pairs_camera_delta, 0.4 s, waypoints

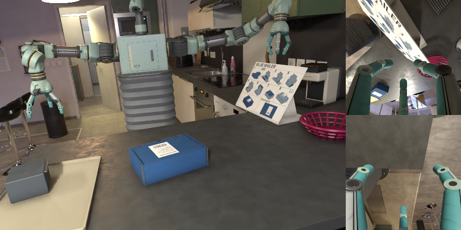R -586 -21 1138, 6 92 38, -96 -4 26, 139, tips 0 -78 146, 67 39 147, -67 39 147. L 545 -329 1265, -2 99 16, 99 0 10, 53, tips 0 34 147, 30 -17 146, -30 -17 147. Base. Camera 451, -9 -95 -30

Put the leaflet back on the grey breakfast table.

R: position x=+0 y=+0 z=+0 rotation rx=+0.0 ry=+0.0 rz=-0.1 grip=+1 thumb thumb_x=+0 thumb_y=+0 thumb_z=+0 index index_x=+0 index_y=+0 index_z=+0 middle middle_x=+0 middle_y=+0 middle_z=+1 | L: position x=+14 y=-35 z=+29 rotation rx=+6.2 ry=-6.4 rz=-5.8 grip=+1 thumb thumb_x=+0 thumb_y=+0 thumb_z=+0 index index_x=+0 index_y=+0 index_z=+0 middle middle_x=+0 middle_y=+0 middle_z=+0 | base forward=+0 left=+0 turn_left=+0.0
